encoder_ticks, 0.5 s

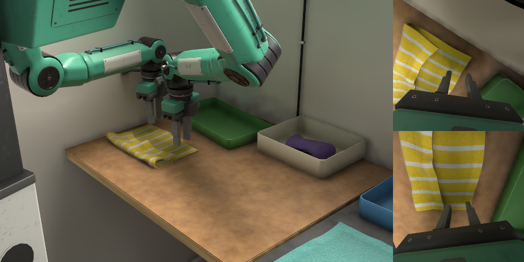R joints 44 1 -81 61 -134 75 -25, 523 75 45, -1 0 -100, 100 -2 -1, 34. L joints 20 3 -7 70 6 -89 102, 596 234 47, 1 -1 -100, 99 10 0, 34. Torso joints 822. Base. Camera -484 -729 639, 73 55 -41, 59 -81 -2
2548,2056,1121,2747,519,2900,1759,34,2273,2086,1963,2845,2119,1039,3204,34,822,0,0,2048

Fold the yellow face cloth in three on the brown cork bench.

2573,2043,1119,2695,549,2885,1663,34,2271,2090,1961,2847,2123,1038,3191,34,822,0,0,2048
